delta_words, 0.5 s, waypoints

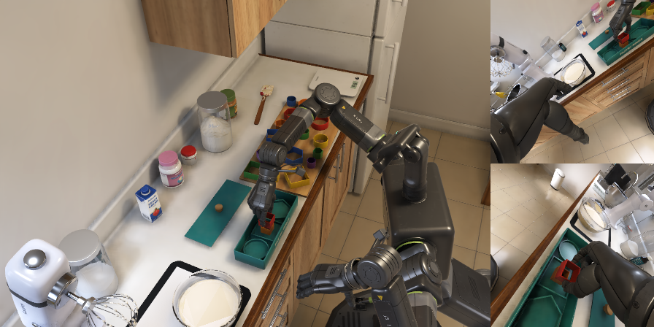R -8 1257 1060, 0 100 0, -42 0 -91, 23, tips 15 20 124, 15 72 125, 6 45 63, -10 42 56, -22 42 51. L 132 1048 639, 0 100 0, 90 0 -43, 96, tips 15 12 123, 21 -106 124, 4 -106 125, -13 -107 122, -28 -104 102. Base. Camera 1331, -4 69 73, 100 6 0

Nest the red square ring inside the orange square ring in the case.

R down 13 close 15t501515497i502486497m500499501r500500500l501499500 L right 0 tipaway 0 B500500500
